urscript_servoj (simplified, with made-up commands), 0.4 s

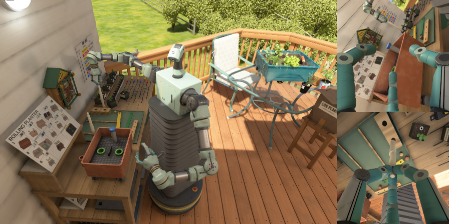R joints 111 87 -101 75 -135 124 -48, 350 -672 1136, 1 0 -100, -99 15 -1, 4, tips 0 -10 146, 8 5 146, -9 5 146. L joints 17 44 -20 97 -72 92 130, 390 154 1077, -12 -99 0, -86 10 -50, 67, tips 0 42 146, 36 -21 147, -36 -21 146. Torso joints 489. Base. Camera 752 900 1999, -47 -64 -61, -81 58 1
right: servoj([1.9401, 1.5255, -1.7561, 1.3068, -2.3622, 2.1688, -0.8334])
right: rq_move(248)
right: set_thumb([0.000, -0.010, 0.146])
right: set_index([0.008, 0.005, 0.146])
right: set_middle([-0.009, 0.005, 0.146])
left: servoj([0.2919, 0.7652, -0.3506, 1.6965, -1.2642, 1.6072, 2.2643])
left: rq_move(134)
left: set_thumb([0.000, 0.042, 0.146])
left: set_index([0.036, -0.021, 0.147])
left: set_middle([-0.036, -0.021, 0.146])
set_torso([0.489])
set_base([0.000, 0.000, 0.0000])

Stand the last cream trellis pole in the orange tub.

right: servoj([2.1616, 1.4552, -1.7311, 1.4289, -2.6812, 2.6663, -1.0298])
right: rq_move(235)
right: set_thumb([0.000, 0.007, 0.135])
right: set_index([-0.015, -0.009, 0.128])
right: set_middle([0.013, -0.008, 0.130])
set_base([0.000, 0.000, 0.0001])
